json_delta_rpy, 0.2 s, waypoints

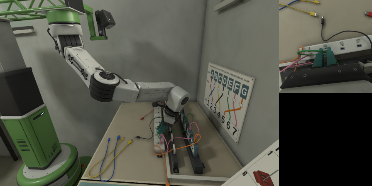R 785 -95 65, -40 6 -91, 3 100 6, 14. Base. Camera 751 -680 514, -10 93 -36, 99 9 -6

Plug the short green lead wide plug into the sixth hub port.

{"arm": {"position": {"x": 2.6, "y": 1.1, "z": -3.7}, "rotation": {"roll": -2.5, "pitch": 4.0, "yaw": -0.8}, "grip": 0.09}}
